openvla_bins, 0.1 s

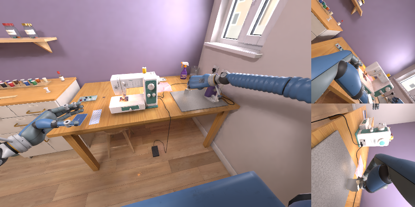R 335 -154 977, 3 0 100, -100 -8 3, 0, tips 27 65 198, 30 89 201, 11 72 101, -19 69 90. L -458 56 597, 90 -24 37, 44 51 -73, 154, tips 26 17 196, 37 -167 198, 7 -168 200, -22 -169 194. Camera 1346, 0 -80 -60

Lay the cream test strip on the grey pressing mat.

129 140 127 128 128 128 1 128 128 128 128 128 128 128 128 128 128 128 128 128 128 128 128 128 128 255 128 128 128 128 128 128 128 128 128 128 128 128
